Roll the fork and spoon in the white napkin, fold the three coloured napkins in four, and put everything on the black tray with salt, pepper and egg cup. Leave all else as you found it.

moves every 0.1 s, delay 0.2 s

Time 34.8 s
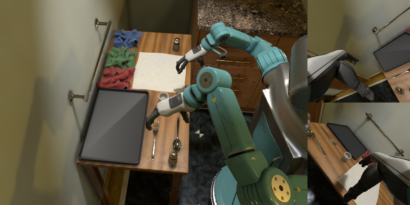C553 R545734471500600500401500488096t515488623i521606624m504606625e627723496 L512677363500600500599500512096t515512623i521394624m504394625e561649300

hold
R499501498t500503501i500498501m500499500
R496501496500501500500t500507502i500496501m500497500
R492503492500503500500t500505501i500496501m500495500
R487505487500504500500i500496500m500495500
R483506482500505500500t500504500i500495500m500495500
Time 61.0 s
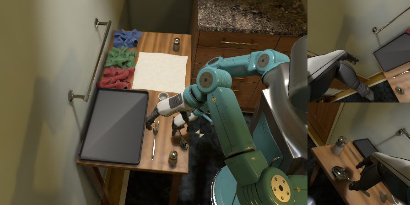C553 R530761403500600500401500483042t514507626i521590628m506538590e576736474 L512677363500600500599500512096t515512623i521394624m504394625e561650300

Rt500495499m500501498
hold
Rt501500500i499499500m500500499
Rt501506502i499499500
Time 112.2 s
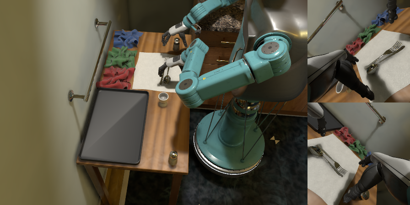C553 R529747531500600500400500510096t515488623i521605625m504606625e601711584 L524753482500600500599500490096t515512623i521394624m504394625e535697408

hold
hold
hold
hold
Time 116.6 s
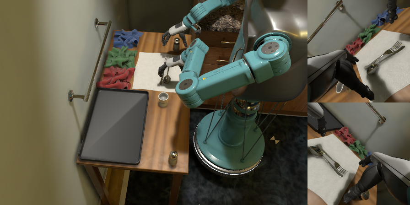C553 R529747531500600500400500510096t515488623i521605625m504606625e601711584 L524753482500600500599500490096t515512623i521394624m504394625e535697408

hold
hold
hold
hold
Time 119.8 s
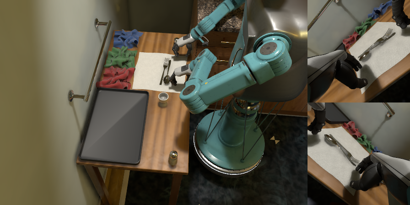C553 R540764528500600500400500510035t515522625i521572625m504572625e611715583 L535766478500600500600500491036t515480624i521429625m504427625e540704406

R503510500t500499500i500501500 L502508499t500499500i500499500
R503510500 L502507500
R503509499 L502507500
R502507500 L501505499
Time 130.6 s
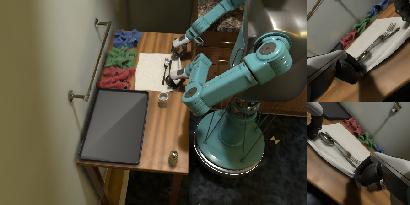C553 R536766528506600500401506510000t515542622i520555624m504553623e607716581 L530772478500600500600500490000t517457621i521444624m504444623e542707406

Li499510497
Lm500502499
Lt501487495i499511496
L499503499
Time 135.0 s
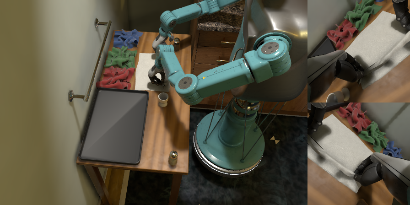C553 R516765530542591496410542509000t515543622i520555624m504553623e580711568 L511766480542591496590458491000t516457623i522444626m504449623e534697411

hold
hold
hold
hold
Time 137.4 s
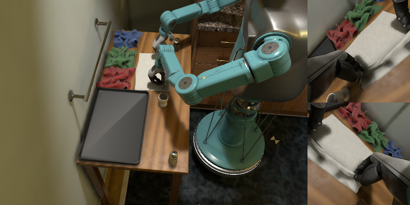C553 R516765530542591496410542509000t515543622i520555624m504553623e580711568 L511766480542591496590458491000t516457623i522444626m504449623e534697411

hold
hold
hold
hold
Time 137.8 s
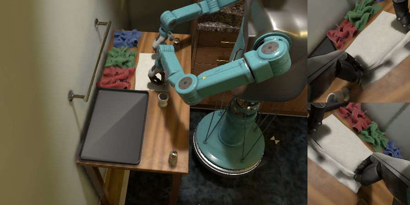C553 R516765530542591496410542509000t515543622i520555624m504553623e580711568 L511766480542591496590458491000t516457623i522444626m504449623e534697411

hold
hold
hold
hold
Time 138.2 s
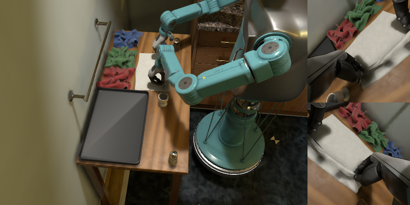C553 R516765530542591496410542509000t515543622i520555624m504553623e580711568 L511766480542591496590458491000t516457623i522444626m504449623e534697411

hold
hold
hold
hold
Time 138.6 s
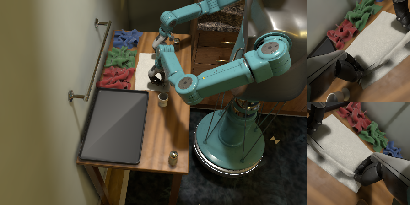C553 R516765530542591496410542509000t515543622i520555624m504553623e580711568 L511766480542591496590458491000t516457623i522444626m504449623e534697411

hold
hold
hold
hold
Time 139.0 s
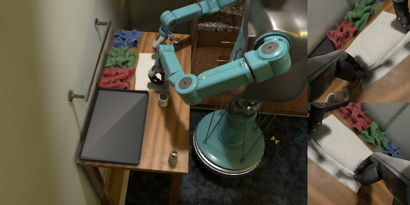C553 R516765530542591496410542509000t515543622i520555624m504553623e580711568 L511766480542591496590458491000t516457623i522444626m504449623e534697411

hold
hold
hold
hold
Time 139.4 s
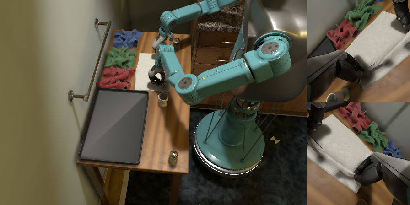C553 R516765530542591496410542509000t515543622i520555624m504553623e580711568 L511766480542591496590458491000t516457623i522444626m504449623e534697411

hold
hold
hold
hold
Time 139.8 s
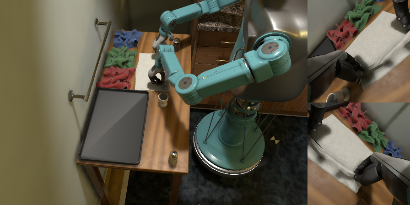C553 R516765530542591496410542509000t515543622i520555624m504553623e580711568 L511766480542591496590458491000t516457623i522444626m504449623e534697411

hold
hold
hold
hold
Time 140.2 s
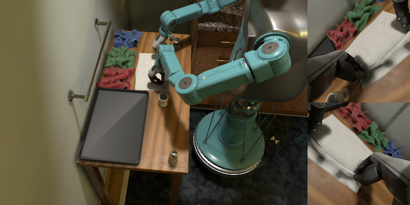C553 R516765530542591496410542509000t515543622i520555624m504553623e580711568 L511766480542591496590458491000t516457623i522444626m504449623e534697411

hold
hold
hold
hold
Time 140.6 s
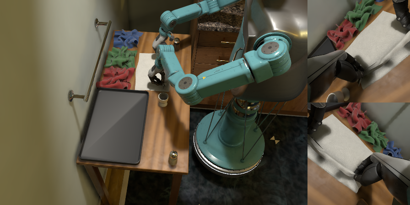C553 R516765530542591496410542509000t515543622i520555624m504553623e580711568 L511766480542591496590458491000t516457623i522444626m504449623e534697411

hold
hold
hold
hold
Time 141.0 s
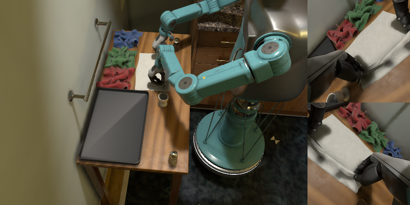C553 R516765530542591496410542509000t515543622i520555624m504553623e580711568 L511766480542591496590458491000t516457623i522444626m504449623e534697411

hold
hold
hold
hold
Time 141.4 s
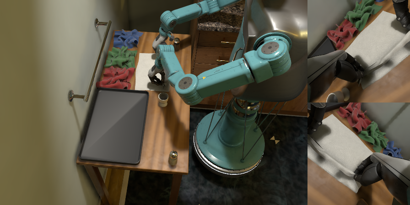C553 R516765530542591496410542509000t515543622i520555624m504553623e580711568 L511766480542591496590458491000t516457623i522444626m504449623e534697411

hold
hold
hold
hold
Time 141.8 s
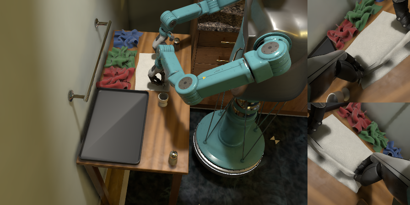C553 R516765530542591496410542509000t515543622i520555624m504553623e580711568 L511766480542591496590458491000t516457623i522444626m504449623e534697411

hold
hold
hold
hold
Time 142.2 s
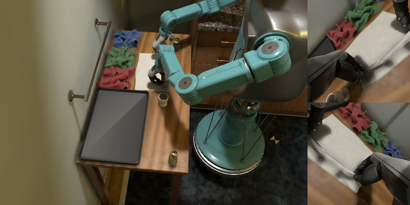C553 R516765530542591496410542509000t515543622i520555624m504553623e580711568 L511766480542591496590458491000t516457623i522444626m504449623e534697411

hold
hold
hold
hold
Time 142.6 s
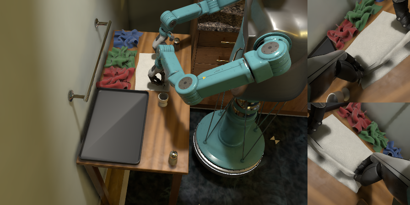C553 R516765530542591496410542509000t515543622i520555624m504553623e580711568 L511766480542591496590458491000t516457623i522444626m504449623e534697411

hold
hold
hold
hold
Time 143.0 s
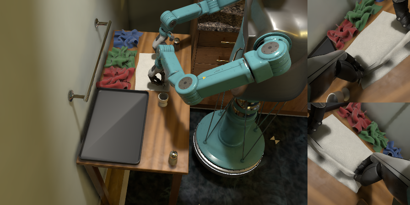C553 R516765530542591496410542509000t515543622i520555624m504553623e580711568 L511766480542591496590458491000t516457623i522444626m504449623e534697411

hold
hold
hold
hold
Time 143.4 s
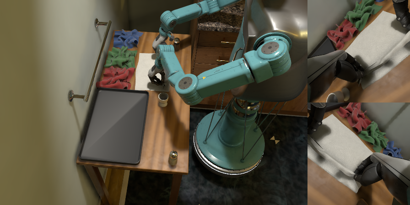C553 R516765530542591496410542509000t515543622i520555624m504553623e580711568 L511766480542591496590458491000t516457623i522444626m504449623e534697411

hold
hold
hold
hold
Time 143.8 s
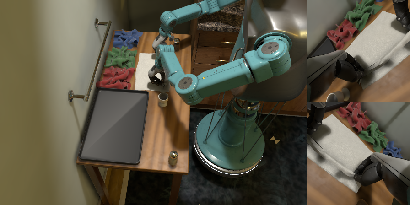C553 R516765530542591496410542509000t515543622i520555624m504553623e580711568 L511766480542591496590458491000t516457623i522444626m504449623e534697411

hold
hold
hold
hold
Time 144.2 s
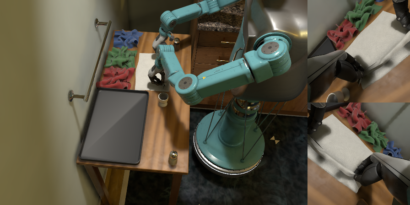C553 R516765530542591496410542509000t515543622i520555624m504553623e580711568 L511766480542591496590458491000t516457623i522444626m504449623e534697411

hold
hold
hold
hold
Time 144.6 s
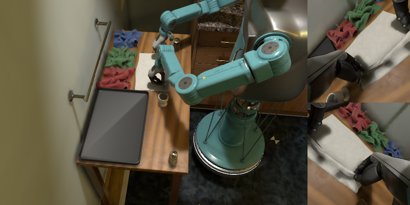C553 R516765530542591496410542509000t515543622i520555624m504553623e580711568 L511766480542591496590458491000t516457623i522444626m504449623e534697411

hold
hold
hold
hold
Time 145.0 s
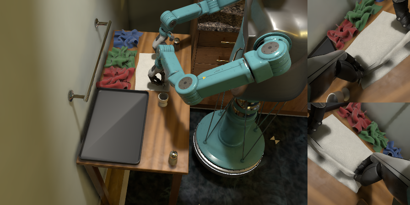C553 R516765530542591496410542509000t515543622i520555624m504553623e580711568 L511766480542591496590458491000t516457623i522444626m504449623e534697411

hold
hold
hold
hold
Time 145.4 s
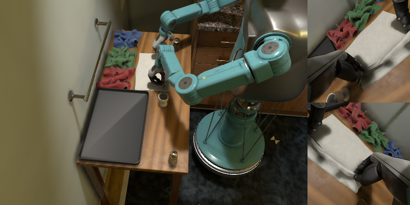C553 R516765530542591496410542509000t515543622i520555624m504553623e580711568 L511766480542591496590458491000t516457623i522444626m504449623e534697411

hold
hold
hold
hold
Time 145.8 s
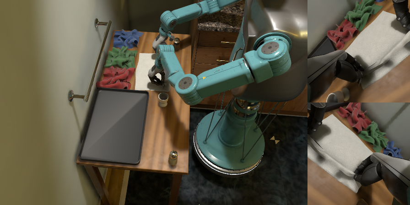C553 R516765530542591496410542509000t515543622i520555624m504553623e580711568 L511766480542591496590458491000t516457623i522444626m504449623e534697411

hold
hold
hold
hold
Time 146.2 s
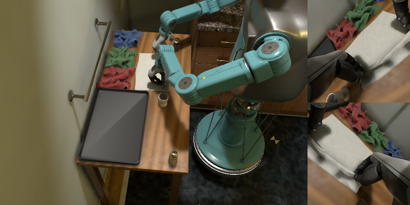C553 R516765530542591496410542509000t515543622i520555624m504553623e580711568 L511766480542591496590458491000t516457623i522444626m504449623e534697411

hold
R499501500 L499501500
R497502500 L498501500
R496502501500500499500 L497502501
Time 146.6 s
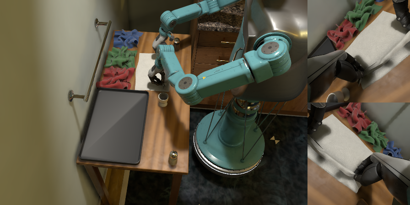C553 R515765530542591496410542509000t515543622i520555624m504553623e580711568 L510766480542591496590458491000t516457623i522444626m504449623e534697411

R496503501 L496503501
R496503500 L496503501
R496503500 L496502500
R496502500 L497502500
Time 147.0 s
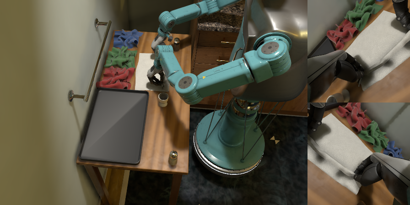C553 R514766530543590496410543509000t515543622i520555624m504553623e579711567 L509767480542591496590458491000t516457623i522444626m504449623e534697412

R497502501 L498502500
hold
L499500500
hold
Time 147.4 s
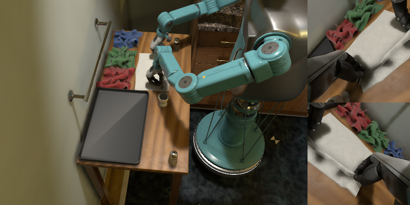C553 R513767530543590496410543509000t515543622i520555624m504553623e578711566 L508767481542591496590458491000t516457623i522444626m504449623e535697412

hold
hold
L500500500
hold
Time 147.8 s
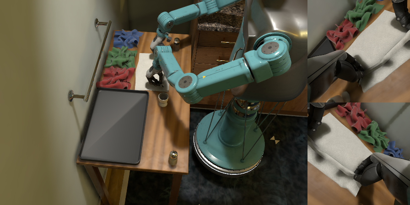C553 R513767530542590496410543509000t515543622i520555624m504553623e578711566 L508767481542591496590458491000t516457623i522444626m504449623e534697412

hold
hold
hold
R499500500t502514495
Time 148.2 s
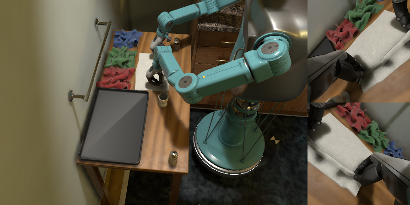C553 R513767530542590496410543509000t515543622i520555624m504553623e578711566 L508767481542591496590458491000t516457623i522444626m504449623e534697412

Rt502510496i500492497m500499500 L499499500t501488495i498512496m501501500
R498500499t501497500i500502499m500507501 Lt500501499i499502498m500494501
R498499499t500492502i500504501m500506502 L498499501t499506501i500499499m500494502
R498499500t500485502i500511501m500512502 L498499501t500513502i500492500m500488502
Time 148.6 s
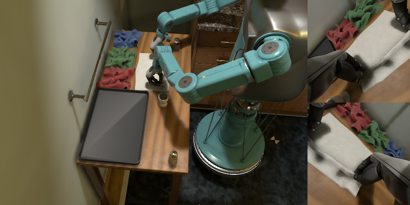C553 R512767530542590496410543509000t515543622i521555624m504554623e578711566 L508767481542591496590458491000t516457623i521444626m504449623e534697412

R498499500t500489502i500507501m500504501 L497499501t500510502i500495501m500495501
R497499500t500490501i500508500m500507500 Lt500510501i500492501m500492501
R497499500t500497500i500502500m500502500 L498500500t500502500i500498500m500498500
Rt500497500i500503500m500504500 L498499500t500505500i500495500m500494500
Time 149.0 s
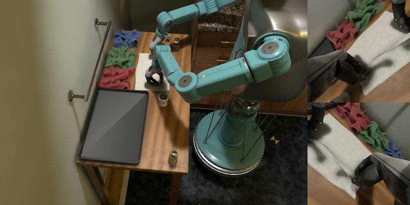C553 R511766530542590496410543509018t515530624i521564625m504563625e577711566 L507767481542591496590458491014t515468625i521439625m504439625e534697413

R498500500t500498500i500502500 L497499500t500501500i500499500m500499500
R497498500500500501500t500497500m500502500 L497498501500499501500t500505500i500496500m500496500
R495496501500500503500t500497500i500503500m500503500 L496497501500499502500t500502500i500498500m500499500
R494494501500500505500t500496500i500504500m500504500 L494493501500500504500t500506500i500495500m500495500
